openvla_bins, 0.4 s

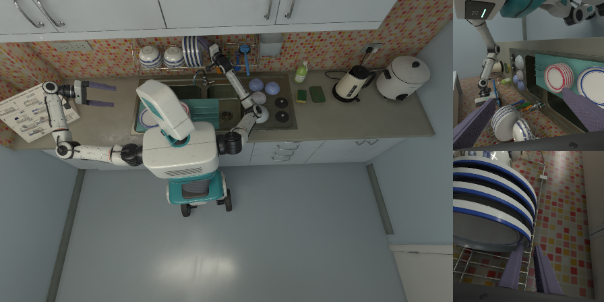R -157 -667 1294, -60 -75 28, -6 -31 -95, 20. L -613 -290 1168, 85 2 52, -48 44 76, 128. Base. Camera 1350, -2 -39 -92

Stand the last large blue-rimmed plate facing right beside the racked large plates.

147 154 106 147 128 126 41 128 128 128 128 128 128 255 128 128 128
